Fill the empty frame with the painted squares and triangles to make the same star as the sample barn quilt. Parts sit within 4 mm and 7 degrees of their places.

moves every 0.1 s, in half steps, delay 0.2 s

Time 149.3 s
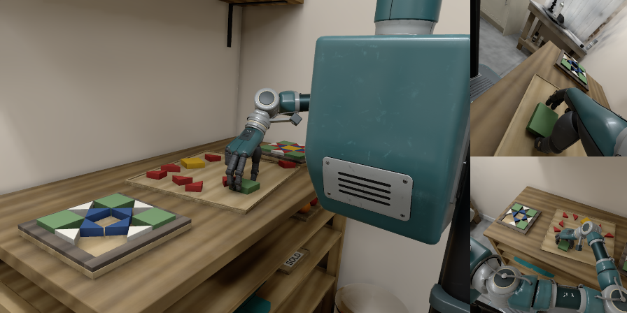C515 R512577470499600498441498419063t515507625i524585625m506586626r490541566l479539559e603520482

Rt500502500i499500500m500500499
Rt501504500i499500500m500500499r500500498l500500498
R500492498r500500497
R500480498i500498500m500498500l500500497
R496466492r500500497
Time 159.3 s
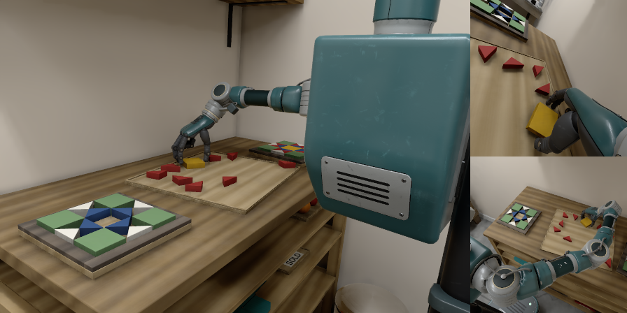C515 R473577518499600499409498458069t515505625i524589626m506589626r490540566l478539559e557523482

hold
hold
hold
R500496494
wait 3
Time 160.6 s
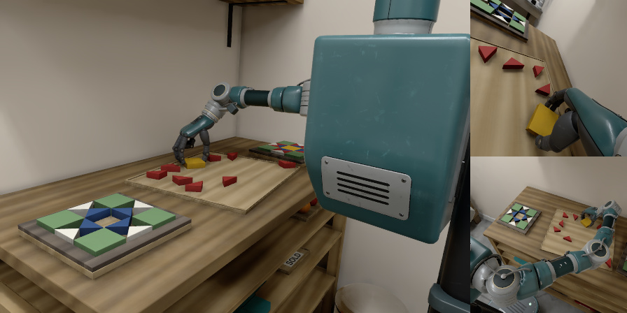C515 R473577518498600499410498457056t515510625i524581626m506581626r490540566l478539559e558523482

Rr500500497
Rl501500497
Rr500500497
hold
Rt500503500r500501498l500501499
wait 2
R500486496
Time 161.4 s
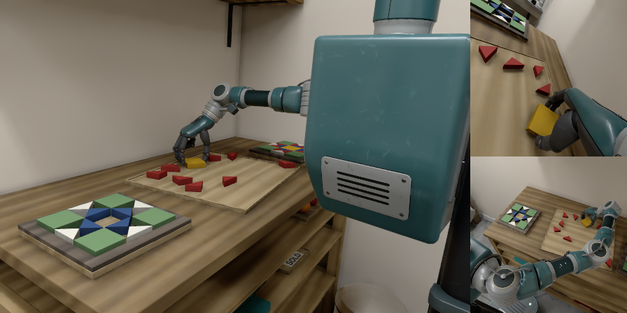C515 R473577518499600499410498457057t515510625i523581626m506581625r490541562l479540556e558523482

R500470494
R497458486502498500500
R493456472502496502500
R489460445502494502500e516482509
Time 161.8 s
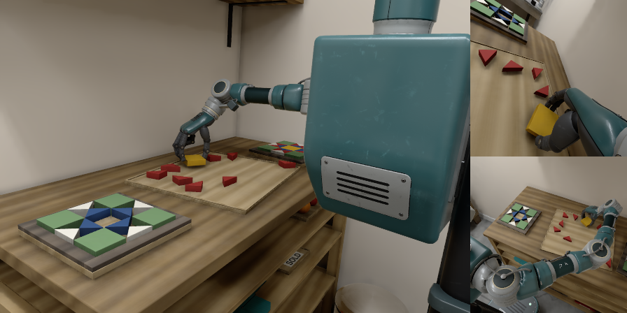C515 R473572517499600500410499457057t515509625i523581626m506581625r490541561l479540556e559521482

R482468421500490502500e520486505
R475472399500486502500e514492503
R472476386500486504500e508496502
R472482382502484504500e504498500
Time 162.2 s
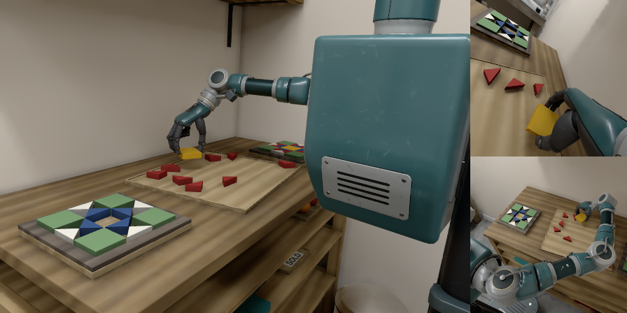C515 R469566505497600500412497452057t515509625i523581626m506581625r490541561l479540556e563518483

R474484383500484504500e490496499
R472486382500484504500
R470488380500484504500
R470492380500484502500
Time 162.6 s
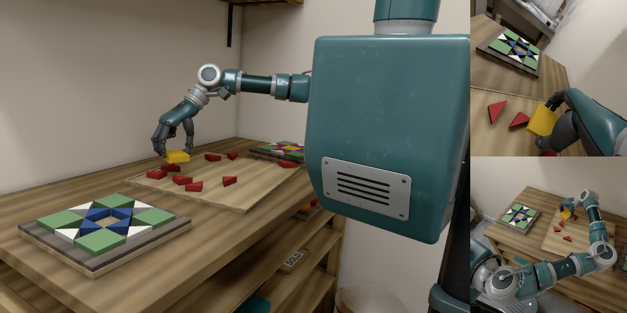C515 R462562476494600500420495441057t515509625i523581626m506581625r490541561l479540556e563517484

R470494380500486504500e460498490
R472496380500486504500e457498488
R472498380500484504500e453496486
R472502382500484504500
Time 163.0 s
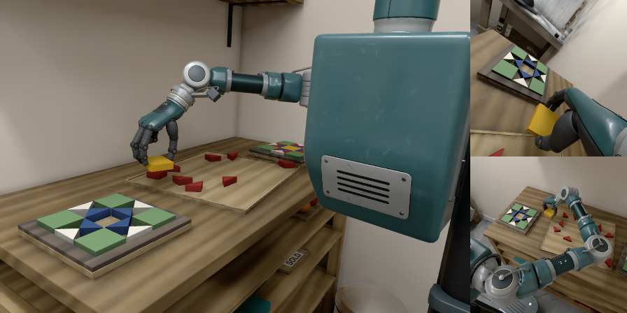C515 R456560454492600500426494433057t515509625i523581626m506581625r490541561l479540556e557516482

R472504382500484504500
R472510382500484504500t499504500i501499500m500498500l500500499
R472514384498486504500e440510469
R475518401498488504500e446508469
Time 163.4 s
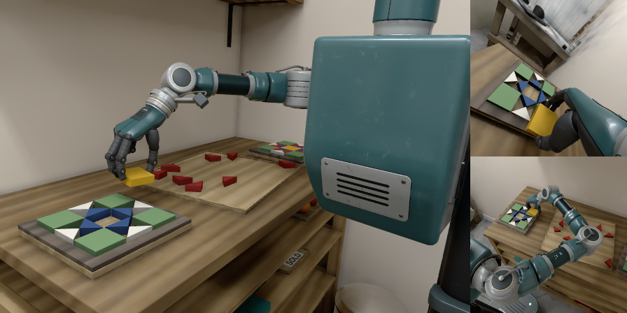C515 R449561429490599499435492424057t515509625i523581626m506581625r490541561l479540555e545516478

R482522423500490502500
R489524447500494502500
R494522468500496502500
R497512486
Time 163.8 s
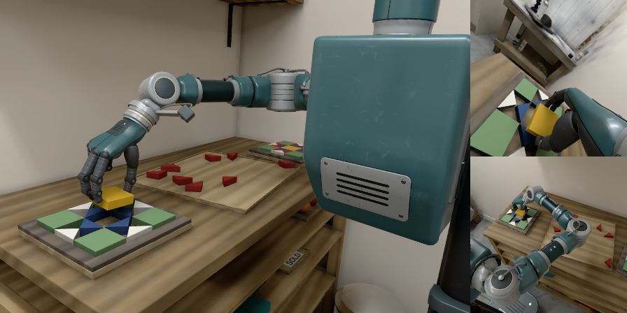C515 R444566409488599497442491419057t514510625i524581626m506581626r490541561l478540555e533518472

hold
hold
R502500496
Rt501503499
R500504496498500500500
